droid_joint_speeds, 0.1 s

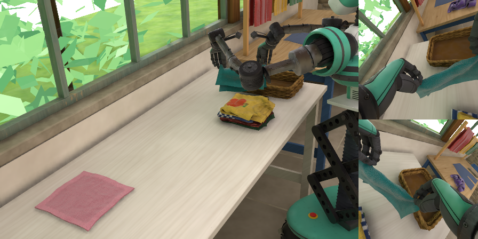R joints 95 -14 -83 79 48 -104 109, 451 205 192, 5 12 -99, 93 -36 0, 0, tips 17 45 122, 22 58 126, 4 55 125, -12 50 121, -28 53 110. L joints 55 67 -30 90 90 -74 -13, 547 361 191, -6 -13 -99, -89 46 -1, 0, tips 17 -48 120, 22 -55 125, 4 -56 125, -13 -52 122, -28 -54 109. Torso joints 238. Base. Camera -1084 1428 880, 80 -39 -45, -47 -88 -7

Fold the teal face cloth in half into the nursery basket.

[-0.03, 0.02, -0.01, 0.10, 0.00, -0.08, 0.10, 1.00, 0.000, 0.000, 0.000, 0.000, 0.000, 0.000, 0.000, 0.000, 0.000, 0.000, 0.000, 0.000, 0.000, 0.000, 0.000, 0.04, -0.08, -0.02, -0.02, 0.01, -0.06, -0.09, 1.00, 0.000, 0.000, 0.000, 0.000, 0.000, 0.000, 0.000, 0.000, 0.000, 0.000, 0.000, 0.000, 0.000, 0.000, 0.000, 0.000, 0.000, 0.000, 0.00]
